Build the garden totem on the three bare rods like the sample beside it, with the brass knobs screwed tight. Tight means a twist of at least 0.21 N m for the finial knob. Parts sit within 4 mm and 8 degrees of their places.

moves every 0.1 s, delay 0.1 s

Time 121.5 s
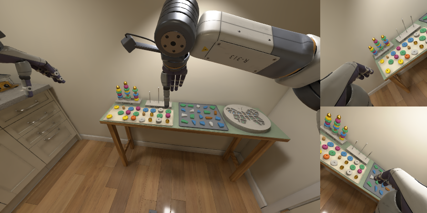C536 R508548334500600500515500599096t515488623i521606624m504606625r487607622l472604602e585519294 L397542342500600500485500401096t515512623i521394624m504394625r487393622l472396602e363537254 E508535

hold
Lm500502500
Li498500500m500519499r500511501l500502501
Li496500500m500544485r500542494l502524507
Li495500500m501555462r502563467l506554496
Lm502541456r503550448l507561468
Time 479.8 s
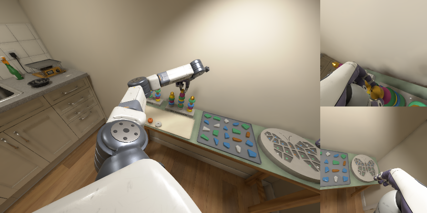C540 R592546283500600500589500545096t515488623i521606624m504606625r487607622l472604602e604517198 L543601416500600500543500410014t517474624i515435626m507455569r490458562l478460556e477567365 E563540

L500500500i503516496
Lt496485496i504516495
Lt497484496i505516495
Lt497483496i504517494
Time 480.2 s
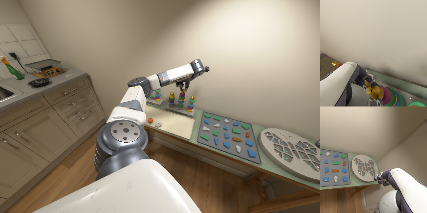C540 R592546283500600500589500545096t515488623i521606624m504606625r487607622l472604602e603517198 L543601416500600500543500410013t513474624i518436626m507455569r490458562l478460556e476567365 E563540

Lt498482497i503517495
Lt499481497i502517495
Lt501481497i500517495
Lt503482497i498517495
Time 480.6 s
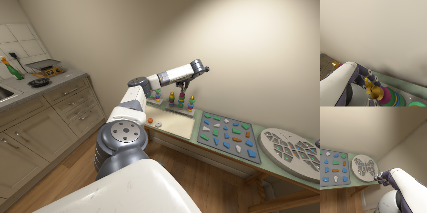C540 R592546283500600500589500545096t515488623i521606624m504606625r487607622l472604602e603517198 L543601416500600500543500410008t505470624i527439626m507455569r490458562l478460556e476567365 E563540

Lt497498500i503502500
Lt495501500i504499500
Lt496502500i503498500
Lt501505500i499495500
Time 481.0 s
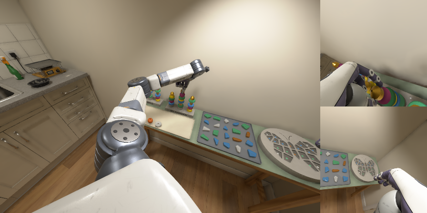C540 R592546283500600500589500545096t515488623i521606624m504606625r487607622l472604602e603517198 L543601416500600500543500410006t499469624i532440626m507455569r490458562l478460556e477567365 E563540

Lt509508500i491492500
Lt516508500i485492500
Lt516506500i485495500
Lt510499499i491502499
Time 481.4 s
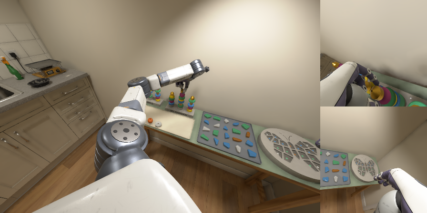C540 R592546283500600500589500545096t515488623i521606624m504606625r487607622l472604602e603517198 L543601416500600500543500410018t511477624i521432626m507455569r490458562l478460556e476567365 E563540

Lt504490498i498511498
Lt501484497i502517497
Lt497484497i502516496
hold
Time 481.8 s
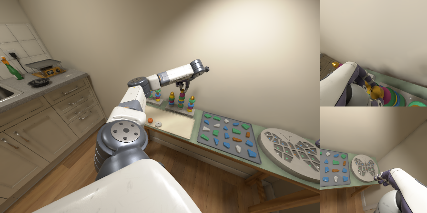C540 R592546283500600500589500545096t515488623i521606624m504606625r487607622l472604602e604517198 L543601416500600500543500410014t517474624i515435626m507455569r490458562l478460556e477567365 E563540

Li503516495
Lt497484496i505516495
Lt496483496i505517495
Lt496482496i504517495
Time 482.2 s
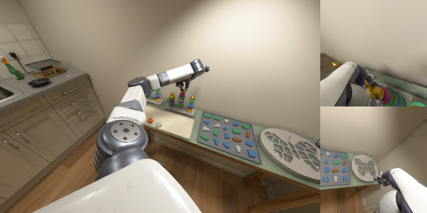C540 R592546283500600500589500545096t515488623i521606624m504606625r487607622l472604602e603517198 L543601416500600500543500410013t513474624i519436626m507455569r490458562l478460556e477567365 E563540

Lt498481497i503518495
Lt500481497
Lt502481497i499518494
Lt497497500i503503499
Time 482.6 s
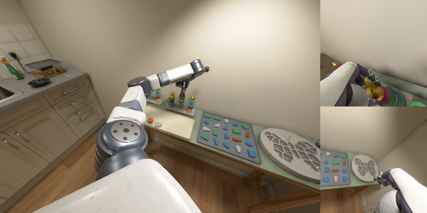C540 R592546283500600500589500545096t515488623i521606624m504606625r487607622l472604602e604517198 L543601416500600500543500410006t503469624i527439626m507455569r490458562l478460556e477567365 E563540

Lt497501500i504501499
Lt497503501i504499500
Lt499504500i501497500
Lt506507500i494493500
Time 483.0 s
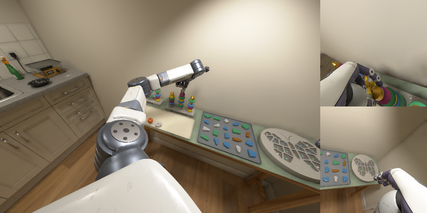C540 R592546283500600500589500545096t515488623i521606624m504606625r487607622l472604602e604517198 L543601416500600500543500410007t498470624i532440626m507455569r490458562l478460556e477567365 E563540

Lt514508500i487492500
Lt517507500i484494500
Lt513502500i489499500
Lt507494499i496507499
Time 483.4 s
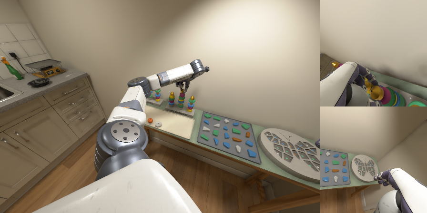C540 R592546283500600500589500545096t515488623i521606624m504606625r487607622l472604602e603517198 L543601416500600500543500410019t514477624i518431626m507455569r490458562l478460556e477567365 E563540

Lt502486497i501515497
Lt500483496i502517496
Lt497485496
Lt496485496
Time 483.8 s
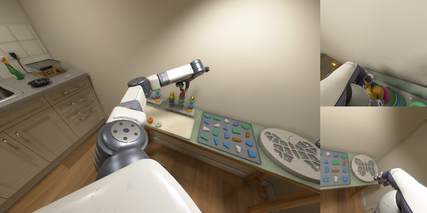C540 R592546283500600500589500545096t515488623i521606624m504606625r487607622l472604602e603517197 L543601416500600500543500410013t517474624i515436626m507455569r490458562l478460556e476567365 E563540

Lt496484496i504515495
Lt496484496i505516495
Lt496482496i505517495
Lt497481497i504517495
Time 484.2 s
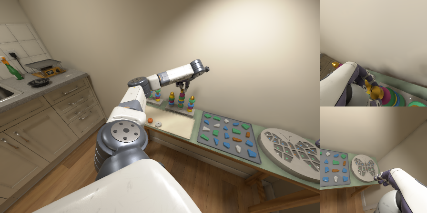C540 R592546283500600500589500545096t515488623i521606624m504606625r487607622l472604602e603517197 L543601416500600500543500410013t512473624i520436626m507455569r490458562l478460556e477567365 E563540

Lt498481497i502517495
Lt500481497i499517495
Lt503482497i497517495
Lt496498500i503502500
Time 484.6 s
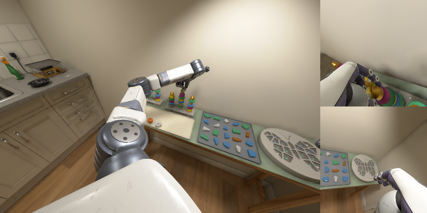C540 R592546283500600500589500545096t515488623i521606624m504606625r487607622l472604602e603517198 L543601416500600500543500410006t503469624i528440626m507455569r490458562l478460556e476567365 E563540

Lt495501500i505499500
Lt497503500i503497500
Lt502506500i497494500
Lt511508500i490492500
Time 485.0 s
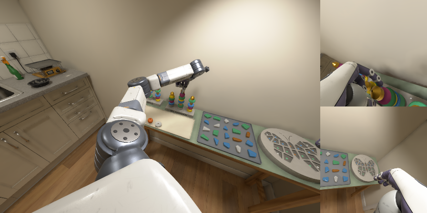C540 R592546283500600500589500545096t515488623i521606624m504606625r487607622l472604602e604517197 L543601416500600500543500410008t499470624i533439626m507455569r490458562l478460556e477567365 E563540

Lt516507500i484493500
Lt515504499i486497499
Lt509497499i493504499
Lt504489498i499511498
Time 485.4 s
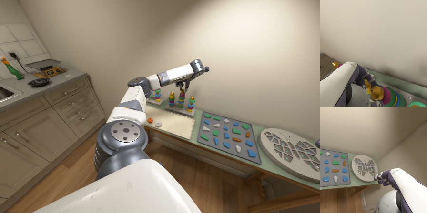C540 R592546283500600500589500545096t515488623i521606624m504606625r487607622l472604602e603517198 L543601416500600500543500410019t516477624i516432626m507455569r490458562l478460556e476567365 E563540

Lt501484497i502516497
Lt497485497i502516496
hold
Lt496485496i503515495
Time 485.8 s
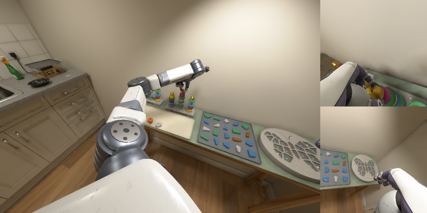C540 R592546283500600500589500545096t515488623i521606624m504606625r487607622l472604602e603517198 L543601416500600500543500410013t516474624i515436626m507455569r490458562l478460556e476567365 E563540

Lt496484496i504516495
Lt496483496i505516495
Lt497482496i505517495
Lt498481497i504517495
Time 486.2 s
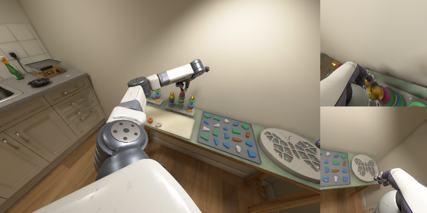C540 R592546283500600500589500545096t515488623i521606624m504606625r487607622l472604602e603517198 L543601416500600500543500410012t511473624i520436626m507455569r490458562l478460556e477567365 E563540

Lt499481497i501518495
Lt501481497i498517495
Lt496497500i503503500
Lt495500500i504500500
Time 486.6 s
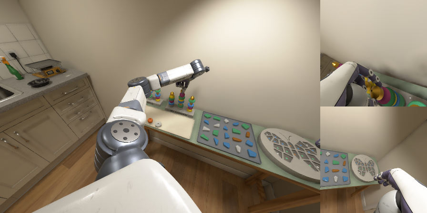C540 R592546283500600500589500545096t515488623i521606624m504606625r487607622l472604602e603517198 L543601416500600500543500410005t502468624i529441626m507455569r490458562l478460556e476567365 E563540

Lt496502500i504498500
Lt500504500i500496500
Lt508508500i493492500
Lt515508500i486492500
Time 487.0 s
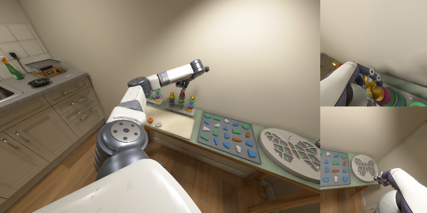C540 R592546283500600500589500545096t515488623i521606624m504606625r487607622l472604602e604517197 L543601416500600500543500410009t499471624i532438626m507455569r490458562l478460556e477567365 E563540

Lt517506500i484494500
Lt511500499i489501499
Lt505492498i496509498
Lt501485497i501516497
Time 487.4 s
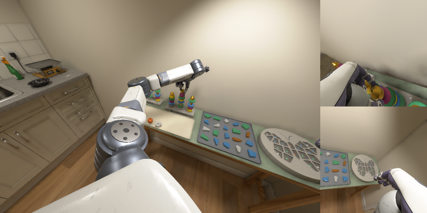C540 R592546283500600500589500545096t515488623i521606624m504606625r487607622l472604602e604517198 L543601416500600500543500410017t517476624i515432626m507455569r490458562l478460556e476567365 E563540

Lt501484497i503516497
Lt497485497i503515496
Li503515495
L500501500t496485496i504516495
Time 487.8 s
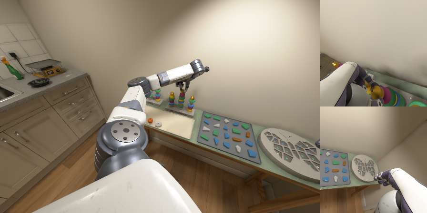C540 R592546283500600500589500545096t515488623i521606624m504606625r487607622l472604602e604517198 L543601416500600500543500410013t516474624i516436626m507455569r490458562l478460556e477567365 E563540

Lt496483496i504516495
Lt496482496i504516495
Lt498482497i503517495
Lt499481497i502518495
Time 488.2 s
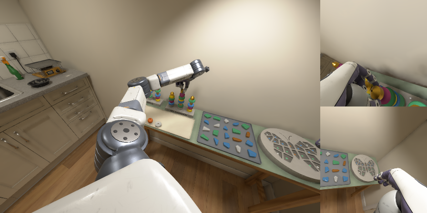C540 R592546283500600500589500545096t515488623i521606624m504606625r487607622l472604602e603517198 L543601416500600500543500410011t509472624i523436626m507455569r490458562l478460556e476567365 E563540

Lt501481497
Li497517495
Lt496500500i503501500
Lt495502500i504498500
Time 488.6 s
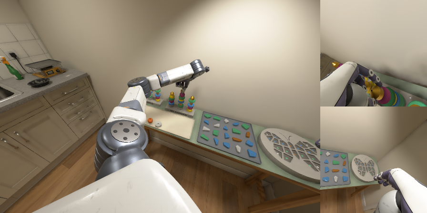C540 R592546283500600500589500545096t515488623i521606624m504606625r487607622l472604602e603517198 L543601416500600500543500410004t502467624i530441626m507455569r490458562l478460556e476567365 E563540

Lt497504500i501496500
Lt504507500i496493500
Lt512509500i488492500
Lt517507500i484494500
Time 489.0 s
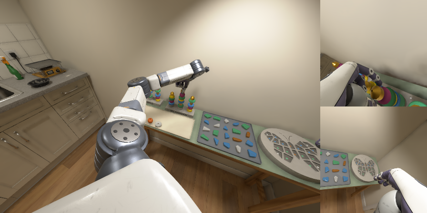C540 R592546283500600500589500545096t515488623i521606624m504606625r487607622l472604602e604517197 L543602416500600500543500410012t501473624i529436626m507455569r490458562l478460556e476567365 E563540

Lt514503500i487498500
Lt508495499i494505499
Lt503487498i500513497
Lt501483497i503517496
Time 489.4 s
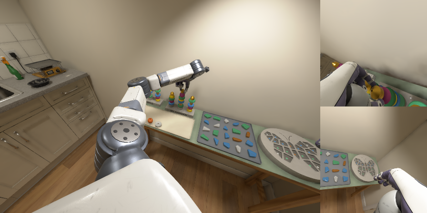C540 R592546283500600500589500545096t515488623i521606624m504606625r487607622l472604602e603517198 L543602416500600500543500410016t517475624i515434626m507455569r490458562l478460556e476567365 E563540

Lt497485497i503516496
hold
Lt496485496i503516495
Lt496484496i504516495
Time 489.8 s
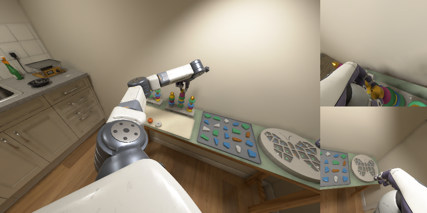C540 R592546283500600500589500545096t515488623i521606624m504606625r487607622l472604602e603517198 L543602416500600500543500410013t515474624i516436626m507455569r490458562l478460556e476567365 E563540

L500500500t496483496i504517495
Lt497482496i504517494
Lt498481497i502518495
Lt500481497i500518495
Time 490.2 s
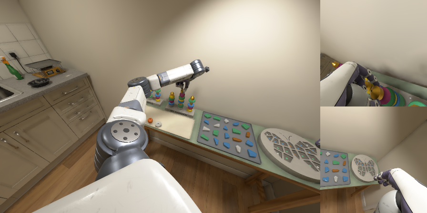C540 R592546283500600500589500545096t515488623i521606624m504606625r487607622l472604602e603517198 L543602416500600500543500410010t507472624i525438626m507455569r490458562l478460556e476567365 E563540

Lt503482497
Lt497498500i503502500
Lt495501500i504499499
Lt496502500i504498499
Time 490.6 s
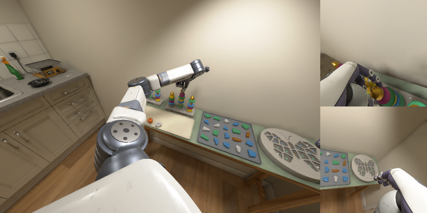C540 R592546283500600500589500545096t515488623i521606624m504606625r487607622l472604602e603517198 L543601416500600500543500410006t501469624i530440626m507455569r490458562l478460556e477567365 E563540

Lt501505500i499495500
Lt509508500i491492500
Lt516508500i485493500
Lt516506500i485496500
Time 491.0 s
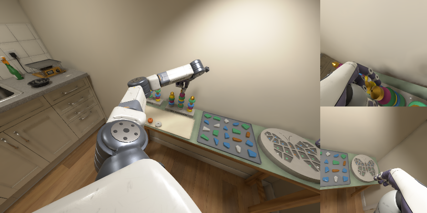C540 R592546283500600500589500545096t515488623i521606624m504606625r487607622l472604602e603517198 L543602416500600500543500410015t504474624i526434626m507455569r490458562l478460556e476567365 E563540

Lt511499499i492502499
Lt504490498i498510498
Lt501484497i502516497
Lt497485497i502516497
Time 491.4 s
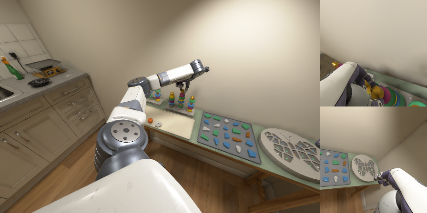C540 R592546283500600500589500545096t515488623i521606624m504606625r487607622l472604602e604517198 L543602416500600500543500410015t517475624i515435625m507455569r490458562l478460556e477567365 E563540

Lt497485497i502515496
Lt496485496i503516495
Lt496484496i504516495
Lt496483496i505516495
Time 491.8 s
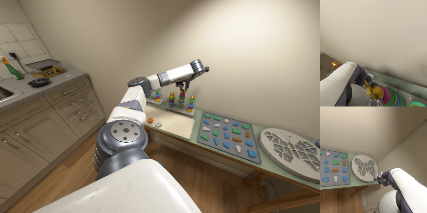C540 R592546283500600500589500545096t515488623i521606624m504606625r487607622l472604602e603517197 L543601416500600500543500410013t515474624i516436626m507455569r490458562l478460556e476567365 E563540

Lt496482497i504517495
Lt497481497i503517495
Lt499481497i501518495
Lt501481497i499518495
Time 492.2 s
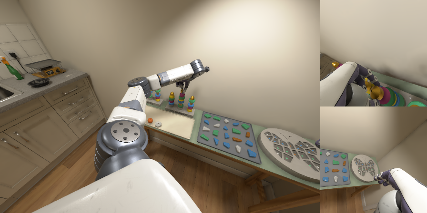C540 R592546283500600500589500545096t515488623i521606624m504606625r487607622l472604602e603517198 L543601416500600500543500410009t506471624i525438626m507455569r490458562l478460556e476567365 E563540

Lt496497500i503504500
Lt496500500i504500500
Lt496502500i504498500
Lt499504499i501497499
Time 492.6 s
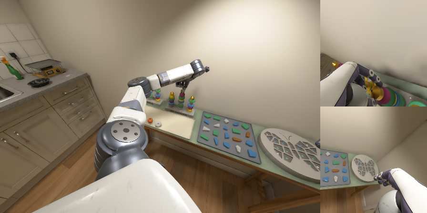C540 R592546283500600500589500545096t515488623i521606624m504606625r487607622l472604602e603517198 L543602416500600500543500410006t500469624i531440626m507455569r490458562l478460556e477567365 E563540

Lt506507500i494493500
Lt514508500i487492500
Lt517507500i484494500
Lt513502499i489499499
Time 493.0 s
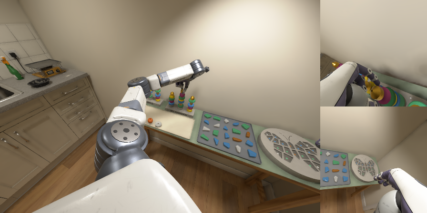C540 R592546283500600500589500545096t515488623i521606624m504606625r487607622l472604602e603517198 L543602416500600500543500410017t508476624i523433626m507455569r490458562l478460556e476567365 E563540

Lt506494499i495507499
Lt502486497i501514497
Lt500483497i502517496
Lt497485497
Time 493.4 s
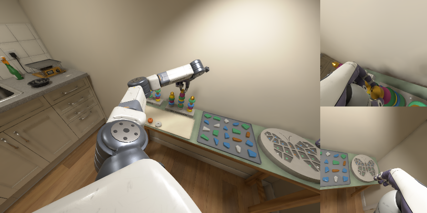C540 R592546283500600500589500545096t515488623i521606624m504606625r487607622l472604602e604517198 L543602416500600500543500410014t517474624i515435626m507455569r490458562l478460556e476567365 E563540

Lt496485497i503515496
Lt496485496i504516495
Lt496484496i505516495
Lt496483496i504517495
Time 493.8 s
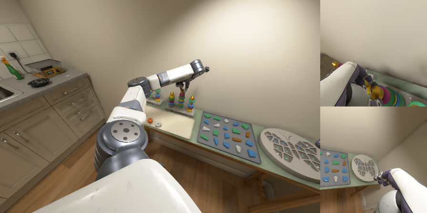C540 R592546283500600500589500545096t515488623i521606624m504606625r487607622l472604602e603517198 L543602416500600500543500410013t513473624i518435626m507455569r490458562l478460556e476567365 E563540

Lt497482497i503517495
Lt499481497i502518495
Lt501481497
Li498517495
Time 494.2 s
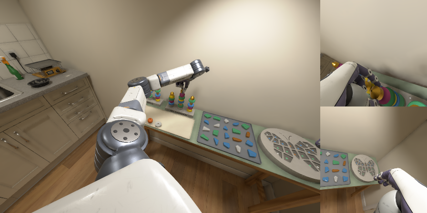C540 R592546283500600500589500545096t515488623i521606624m504606625r487607622l472604602e603517198 L543601416500600500543500410008t504470624i527439626m507455569r490458562l478460556e476567365 E563540

Lt496499500i503502500
Lt495502500i504499500
Lt496503500i502497500
Lt502506500i497494500
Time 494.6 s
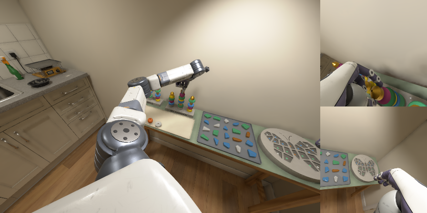C540 R592546283500600500589500545096t515488623i521606624m504606625r487607622l472604602e603517198 L543602416500600500543500410006t499469624i532441626m507455569r490458562l478460556e477567365 E563540

Lt511508500i490492500
Lt517508500i485493500
Lt515504500i486497500
Lt509497499i493503499
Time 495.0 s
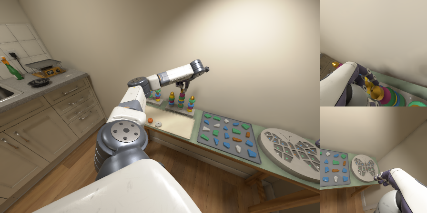C540 R592546283500600500589500545096t515488623i521606624m504606625r487607622l472604602e603517198 L543602416500600500543500410019t512477624i520432626m507455569r490458562l478460556e476567365 E563540

Lt504488498i499512498
Lt501483496i502517496
Lt497485497i502516496
hold
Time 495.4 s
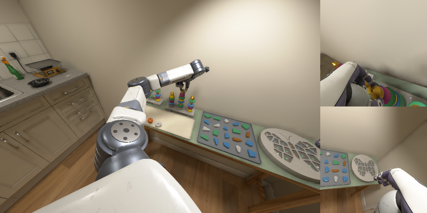C540 R592546283500600500589500545096t515488623i521606624m504606625r487607622l472604602e604517198 L543602416500600500543500410013t517474624i515435626m507455569r490458562l478460556e476567365 E563540

Lt496485496i503516495
Lt496484496i504516495
Lt496483496i505517495
Lt497482497i505517495
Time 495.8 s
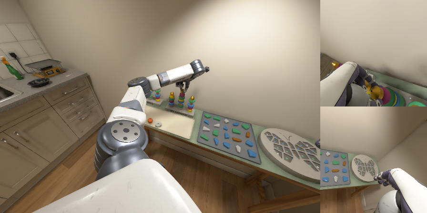C540 R592546283500600500589500545096t515488623i521606624m504606625r487607622l472604602e603517197 L543602416500600500543500410013t512473624i518436626m507455569r490458562l478460556e476567365 E563540

Lt498481497i504518495
Lt499481497i501518495
Lt502481497i498518495
Lt496497500i502503500
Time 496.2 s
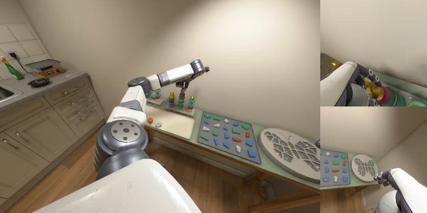C540 R592546283500600500589500545096t515488623i521606624m504606625r487607622l472604602e603517198 L543601416500600500543500410006t503469624i528440626m507455569r490458562l478460556e477567365 E563540

Lt496501500i504500500
Lt496502500i504498499
Lt500504500i500496499
Lt507507500i493492500
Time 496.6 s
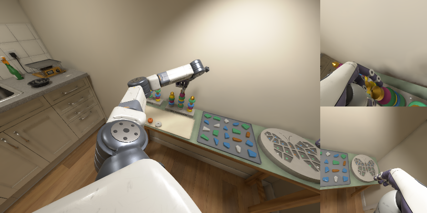C540 R592546283500600500589500545096t515488623i521606624m504606625r487607622l472604602e604517197 L543602416500600500543500410007t498470624i532440626m507455569r490458562l478460556e477567365 E563540

Lt515508500i486492500
Lt517506500i485495500
Lt512501499i490501499
Lt505492498i496509498
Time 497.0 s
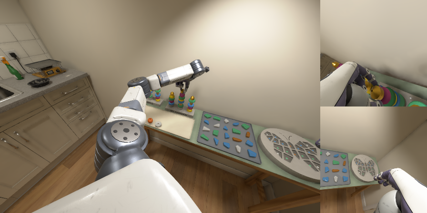C540 R592546283500600500589500545096t515488623i521606624m504606625r487607622l472604602e603517198 L543602416500600500543500410019t515477624i517431626m507455569r490458562l478460556e476567365 E563540

Lt501485497i501515497
Lt500484497i502516497
Lt497485497
Lt496485496i503516495
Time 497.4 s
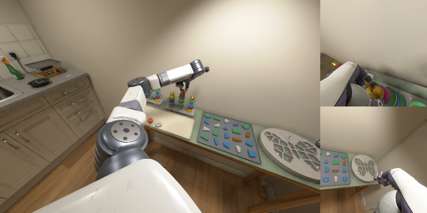C540 R592546283500600500589500545096t515488623i521606624m504606625r487607622l472604602e603517198 L543601416500600500543500410013t517474624i515435626m507455569r490458562l478460556e476567365 E563540

L500501500t495485496i504516495
Lt496484496i505517495
Lt496483496i505517495
Lt498482497i504517495
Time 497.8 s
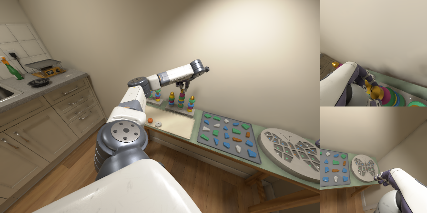C540 R592546283500600500589500545096t515488623i521606624m504606625r487607622l472604602e603517198 L543602416500600500543500410012t511473624i520436626m507455569r490458562l478460556e476567365 E563540

Lt499481497i502518495
Lt501481497i499518495
hold
Lt495499500i503501500
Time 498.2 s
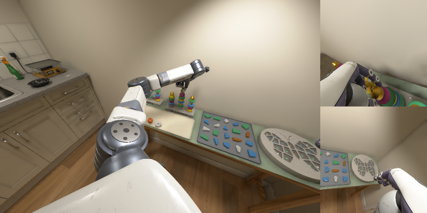C540 R592546283500600500589500545096t515488623i521606624m504606625r487607622l472604602e603517198 L543601416500600500543500410006t503468624i529440626m507455569r490458562l478460556e476567365 E563540

Lt494502500i504499499
Lt497503500i503497499
Lt504506500i496494500
Lt512508500i488492500
